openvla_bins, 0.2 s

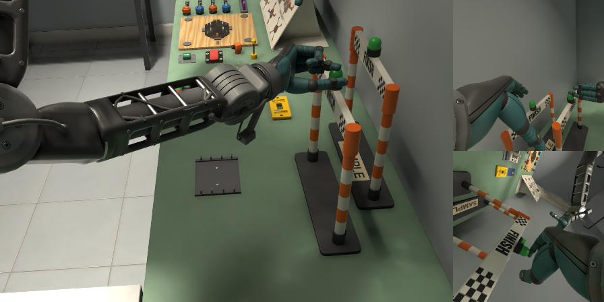R 193 -134 875, 100 3 8, -4 -62 78, 19, tips 15 23 124, 14 72 126, 6 43 74, -10 40 66. L 201 -320 1020, 9 99 9, -82 2 58, 96, tips 15 12 123, 21 -106 124, 4 -106 125, -13 -107 122. Camera 757, -5 -79 -61

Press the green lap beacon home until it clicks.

121 118 119 128 130 125 97 128 114 128 129 144 129 128 128 128 128 128 128 128 128 128 128 128 128 255 128 128 128 128 128 128 128 128 128 128 128 128
